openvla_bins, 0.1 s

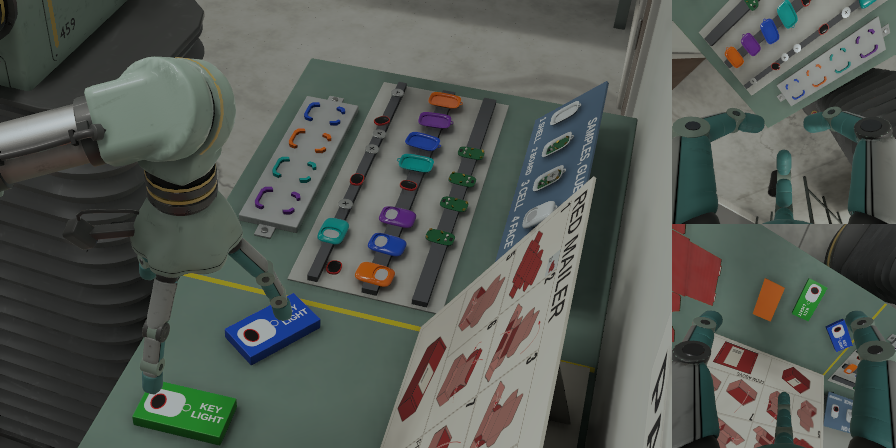R -132 85 994, -2 75 66, 36 -61 70, 142, tips 0 -82 147, 71 41 147, -71 41 147. L 24 -346 1464, -2 75 66, -36 61 -70, 47, tips 0 32 133, 27 -16 132, -27 -16 133. Camera 946, 2 -75 -66

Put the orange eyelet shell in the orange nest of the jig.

128 128 128 128 128 128 255 128 128 128 128 128 128 128 128 128 129 130 128 128 127 127 85 128 128 128 128 128 128 128 128 128
